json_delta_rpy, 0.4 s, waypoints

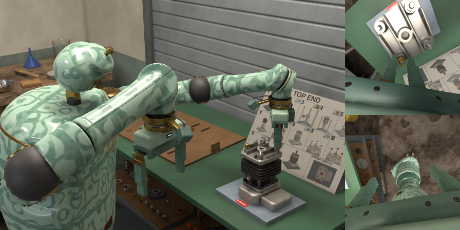R 400 -231 345, 0 0 -100, -44 -90 0, 110. L 628 277 209, 0 0 -100, -10 100 0, 22. Base. Camera 646 -1036 833, -24 89 -38, 97 25 -3

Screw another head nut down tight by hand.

{"right": {"position": {"x": -0.3, "y": 0.3, "z": 0.2}}, "left": {"position": {"x": -0.1, "y": -0.5, "z": -0.4}, "rotation": {"roll": 0.0, "pitch": 0.3, "yaw": 55.4}}, "base": {"forward": 0.0, "left": -0.1, "turn_left": 0.0}}
